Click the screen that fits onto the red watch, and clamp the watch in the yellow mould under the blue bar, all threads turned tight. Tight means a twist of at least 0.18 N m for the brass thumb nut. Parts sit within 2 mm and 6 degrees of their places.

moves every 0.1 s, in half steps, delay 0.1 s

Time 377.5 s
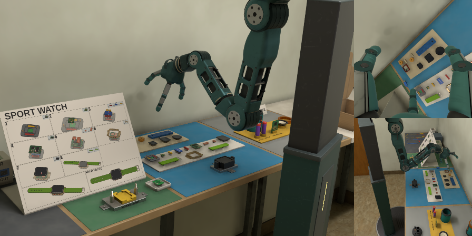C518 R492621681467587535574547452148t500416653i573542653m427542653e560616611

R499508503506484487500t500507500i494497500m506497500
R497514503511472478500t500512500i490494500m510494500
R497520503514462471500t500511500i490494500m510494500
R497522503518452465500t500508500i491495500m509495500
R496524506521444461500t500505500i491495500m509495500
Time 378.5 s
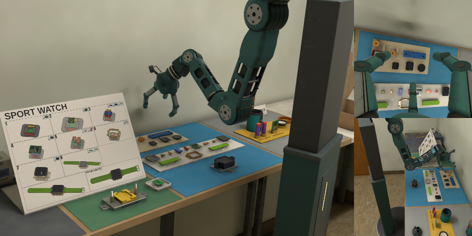C518 R491632683482588544592499538098t500438653i548528653m452528653e554614619

R496524506526432472500t500508500i490494497m510494497
R496524506526432474500t500508500i490494491m510494491
R499524507526434474500t500508500i490494487m510494487
R499524507529434475500t500510497i496498493m504498493
R498522505529434475500t500512491i496498493m504498493
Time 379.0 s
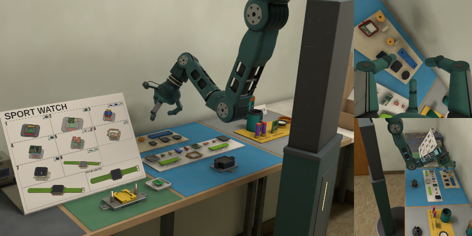C518 R490639685473581552548465580063t500451653i531518642m469518642e552613622

R498522505529434475500t500512488
R498520505531434475500t500510492i497498499m503498499
R500518504530434473500t500510498i489494494m511494494
R500518504530434473500t500499500i500500499m500500499
R500516504530434473500t500499497i501501500m499501500
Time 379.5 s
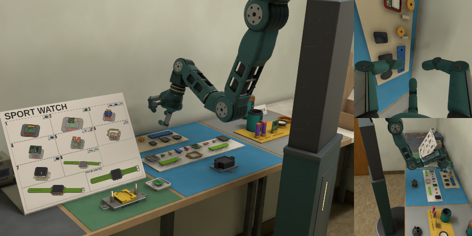C518 R489644687458574552483437576040t500469642i523513636m477513636e551613623

R503514501528436469500t500498496i506503502m494503502
R503512501526436468500t500500497
R503512501521434468500
R504514500519432467500
R504514498516432465500
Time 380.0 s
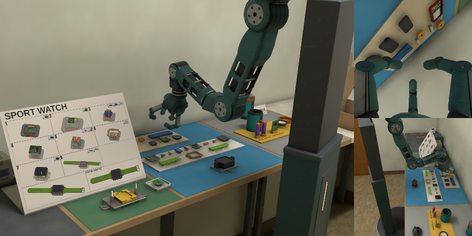C518 R490648687450576540429437531049t500467638i528516637m471516637e550612623

R503514497514434466500
R505514496512434465500
R507516495509432464500
R507516495507432465500
R506516493505432464500
